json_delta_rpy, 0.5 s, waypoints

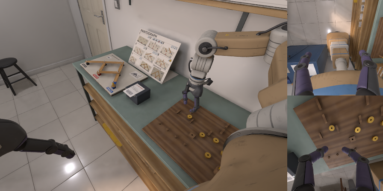R 300 -527 140, 0 0 -100, -93 38 0, 37, tips 0 -27 146, 0 26 147. L 283 48 350, -1 0 -100, 0 -100 0, 126, tips 0 75 146, 0 -74 147. Base. Head -40 42. Camera 78 -57 636, 57 -48 -67, -64 -77 0

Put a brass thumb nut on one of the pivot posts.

{"right": {"position": {"x": 0.9, "y": 0.3, "z": -0.1}, "thumb": {"thumb_x": 0.0, "thumb_y": 0.4, "thumb_z": -0.3}, "index": {"index_x": 0.0, "index_y": 0.4, "index_z": 0.0}}, "left": {"position": {"x": 0.2, "y": -0.1, "z": 0.1}, "rotation": {"roll": -0.2, "pitch": -0.4, "yaw": -0.1}}, "base": {"forward": -94.8, "left": 0.0, "turn_left": 0.1}, "head": {"pan": 0.1, "tilt": 0.0}}
